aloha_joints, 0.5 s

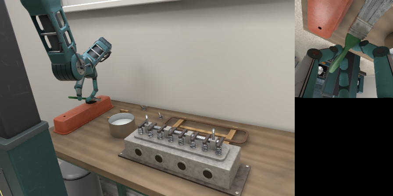R joints -14 6 95 48 -107 131, 301 157 142, -47 2 -88, -7 -100 2, 26, tips 0 -12 153, 22 13 153, -23 13 153. Torso joints 828. Base. Camera -377 -603 498, 79 49 -37, 49 -87 -10
[-0.248, 0.112, 1.665, 0.839, -1.862, 2.292, 0.17, 0.000, -0.012, 0.153, 0.022, 0.013, 0.153, -0.023, 0.013, 0.153, 0.828, 0.000, 0.000, 0.000]

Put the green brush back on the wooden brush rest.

[-0.043, 0.123, 1.537, 0.732, -1.684, 1.874, 0.16, 0.000, 0.016, 0.134, 0.020, 0.011, 0.153, -0.020, 0.012, 0.152, 0.828, 0.000, 0.000, 0.000]
